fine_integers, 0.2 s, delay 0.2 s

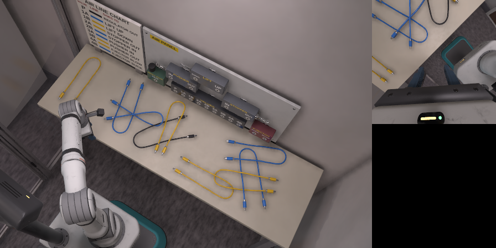R 339 234 1037, 11 -9 -99, -62 -78 0, 52. Base. Camera 12 -357 2536, 35 17 -92, 53 -85 4
33858,23444,103732,29181,-10155,2049,5162,0,0,0

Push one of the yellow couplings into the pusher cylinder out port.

37190,17753,102852,24811,-16555,3146,2812,14,0,-1
